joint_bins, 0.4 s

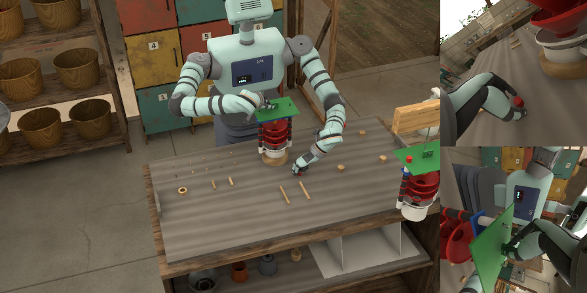R joints 86 46 -56 87 -64 108 12, 403 -17 284, -9 77 -63, -100 -5 8, 0, tips 13 30 105, 14 45 106, 5 37 58. L joints 58 22 -28 66 109 -101 -5, 536 53 34, -25 -6 -97, -25 97 0, 19, tips 12 -17 104, 13 -61 105, 6 -37 62. Torso joints 270. Base. Camera 1873 -493 1306, -78 14 -62, 24 97 -8

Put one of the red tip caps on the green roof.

127 128 128 129 128 128 128 0 126 125 129 127 131 129 128 128 128 128 128 128 129 128 128 128 33 128 122 128 128 134 128 128 128 128 128 128 128 128
